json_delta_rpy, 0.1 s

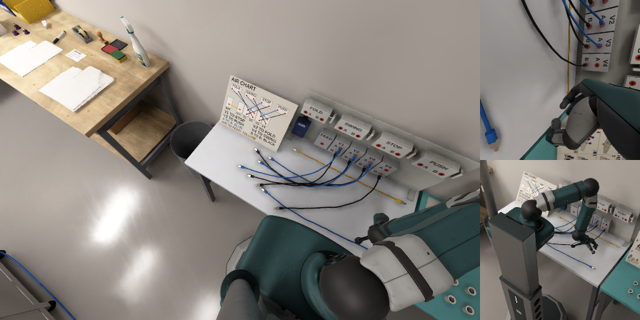R 402 -267 938, 1 -68 -73, 95 24 -20, 13, tips 18 27 106, 17 67 108, 7 44 74. Base. Camera -6 204 1846, 38 22 -90, 50 -86 0

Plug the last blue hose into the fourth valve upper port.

{"arm": {"position": {"x": -18.0, "y": -11.5, "z": -6.1}, "rotation": {"roll": 0.9, "pitch": -2.1, "yaw": -5.0}}}
